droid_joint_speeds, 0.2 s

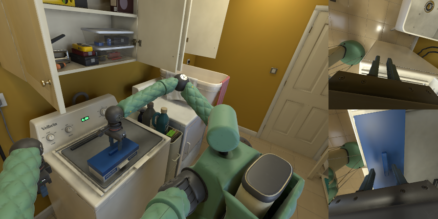R joints 119 -1 -95 101 -63 80 -13, 508 307 139, 2 -1 -100, 93 37 1, 47. L joints 40 124 -36 123 116 -84 -64, 414 656 149, 0 0 -100, 96 28 0, 20. Torso joints 545. Base. Camera -169 602 785, 64 -60 -48, -64 -77 10

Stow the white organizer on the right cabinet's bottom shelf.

[-0.05, 0.03, 0.10, 0.11, -0.15, 0.05, -0.55, 0.49, 0.00, 0.00, 0.00, 0.00, 0.00, 0.00, 0.00, 0.81, 0.000, 0.000, 0.000, 0.00]
